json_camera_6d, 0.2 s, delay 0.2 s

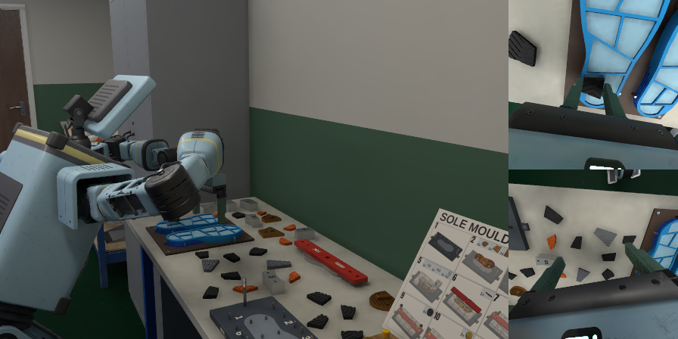R -129 126 1384, 1 98 21, -66 -15 74, 110. L -294 164 1780, 2 98 20, 42 18 -89, 37. Base. Camera 584, -1 -98 -21
{"right": {"position": [-0.129, 0.126, 1.384], "rotation": [-0.751, 0.147, -0.643, -0.660, -0.153, 0.736], "gripper": 0.110}, "left": {"position": [-0.294, 0.164, 1.780], "rotation": [0.907, -0.099, 0.409, 0.421, 0.177, -0.890], "gripper": 0.037}, "base": [0.000, 0.000, 0.000]}

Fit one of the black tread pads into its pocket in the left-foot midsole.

{"right": {"position": [-0.129, 0.126, 1.384], "rotation": [-0.751, 0.147, -0.643, -0.660, -0.153, 0.736], "gripper": 0.110}, "left": {"position": [-0.294, 0.172, 1.782], "rotation": [0.907, -0.099, 0.410, 0.422, 0.177, -0.889], "gripper": 0.031}, "base": [0.000, 0.000, 0.000]}
